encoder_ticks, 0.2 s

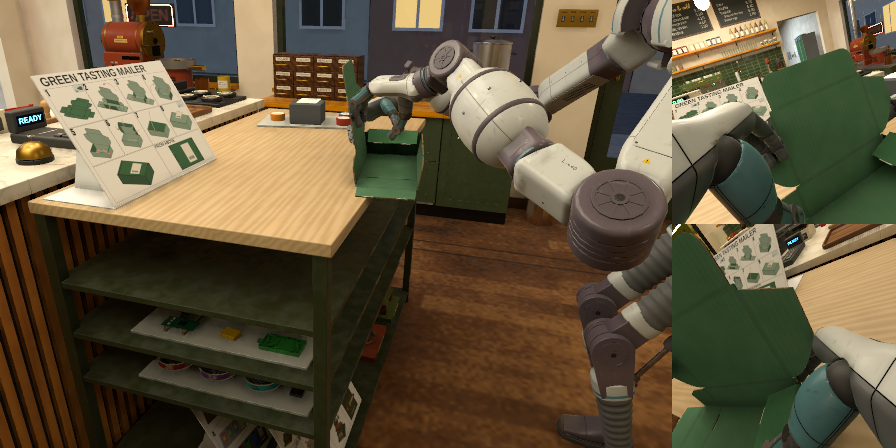R joints 64 41 -36 96 86 -54 40, 765 -98 931, -24 82 -52, 97 17 -17, 101, tips 26 -3 153, 30 118 155, 6 119 154. L joints 58 47 -33 127 31 -63 53, 712 137 1003, 33 -33 -88, -93 7 -37, 62, tips 21 -17 153, 30 -99 155, 6 -99 155. Torso joints 446. Base. Camera 469 1294 1240, 26 -88 -39, -96 -29 1
2771,2518,1637,3135,3031,1433,2498,101,26,-3,153,30,118,155,6,119,154,2709,2585,1677,3490,2400,1328,2650,62,21,-17,153,30,-99,155,6,-99,155,446,0,0,2048

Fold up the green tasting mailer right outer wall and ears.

2772,2518,1637,3134,3033,1432,2494,102,23,-4,153,30,118,154,6,118,155,2691,2603,1689,3487,2396,1375,2642,62,21,-17,153,30,-99,155,6,-100,155,445,0,0,2048
